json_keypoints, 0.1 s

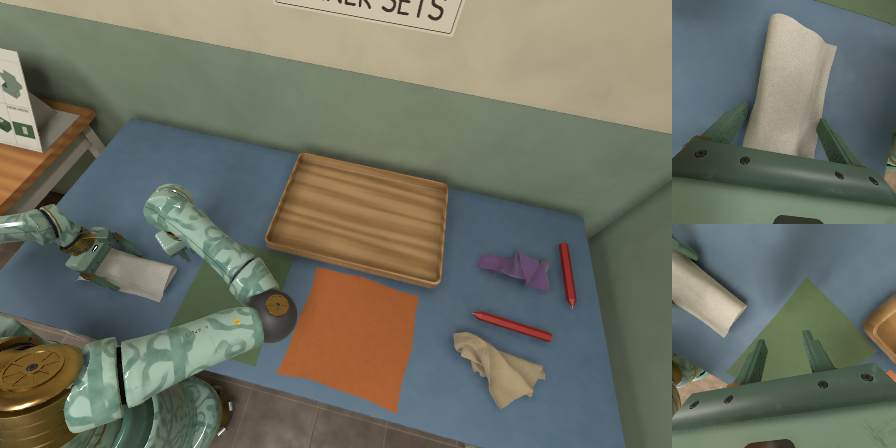R 429 -201 113, 6 7 -100, 80 -60 1, 50. L 368 4 19, 0 -43 -90, -100 3 -1, 96. Base. Camera 118 -584 874, 53 7 -85, 22 -97 5
{"right": {"points": [421.8, -209.0, 232.5, 400.8, -180.1, 112.8, 456.3, -222.0, 113.2]}, "left": {"points": [368.7, 56.3, 126.9, 310.3, 5.9, 18.0, 426.7, 2.9, 19.3]}, "base": [0.0, 0.0, 0.000]}

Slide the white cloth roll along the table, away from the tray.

{"right": {"points": [421.7, -208.8, 232.5, 400.7, -179.9, 112.7, 456.3, -221.9, 113.1]}, "left": {"points": [370.6, 56.4, 126.4, 315.6, 6.1, 17.5, 425.6, 3.3, 18.8]}}
